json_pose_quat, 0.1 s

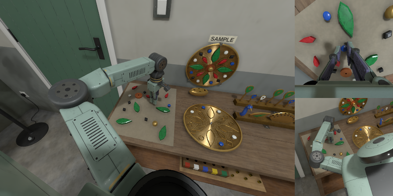R 689 189 822, 0 0 -100, -96 27 0, 17. Base. Camera 231 33 1306, 65 29 -70, 41 -91 0
{"arm": {"position": [0.689, 0.189, 0.822], "rotation": [0.001, -0.605, 0.796, 0.000], "gripper": 0.017}, "base": [0.000, 0.000, 0.000]}

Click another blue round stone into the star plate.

{"arm": {"position": [0.690, 0.169, 0.832], "rotation": [0.001, -0.605, 0.796, 0.001], "gripper": 0.008}}
